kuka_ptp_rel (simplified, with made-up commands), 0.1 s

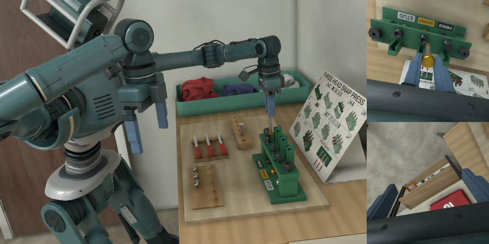R joints 129 57 -100 108 -63 105 -127, 384 -261 410, 0 0 -100, 0 100 0, 110. L joints 84 42 -72 83 84 -103 64, 530 254 260, 0 0 -100, -41 91 0, 21. Torso joints 424. Base. Camera 763 -889 735, -40 83 -39, 92 38 -12

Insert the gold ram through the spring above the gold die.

R: PTP_REL {A1 0.02, A2 0.08, A3 0.01, A4 0.05, A5 0.00, A6 0.01, A7 -0.01}
L: PTP_REL {A1 -0.58, A2 -0.26, A3 -0.19, A4 -0.10, A5 -0.41, A6 0.63, A7 0.10}
L: GRIP(0.0)
